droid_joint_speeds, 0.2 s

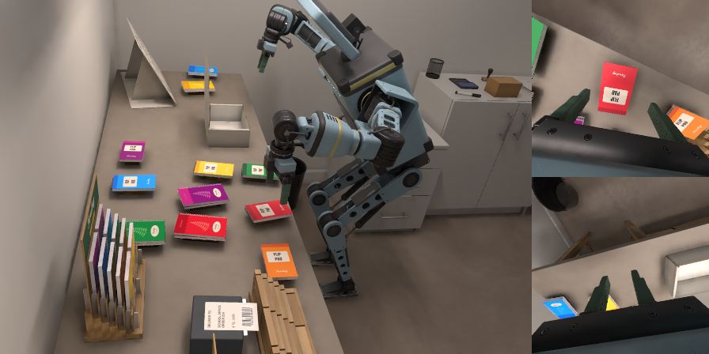R joints 153 62 -93 127 -76 95 -113, 426 -266 180, 22 0 -97, 2 100 1, 38. L joints 139 73 -94 78 92 -102 17, 505 563 110, 0 1 -100, -19 98 1, 102. Torso joints 311. Base. Camera 807 1685 882, -19 -82 -53, -98 17 10

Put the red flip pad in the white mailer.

[0.00, 0.00, 0.00, 0.00, 0.00, 0.00, 0.00, 0.65, -0.25, -0.04, -0.02, -0.01, -0.01, 0.28, 0.11, 0.08, 0.000, 0.000, 0.000, 0.00]
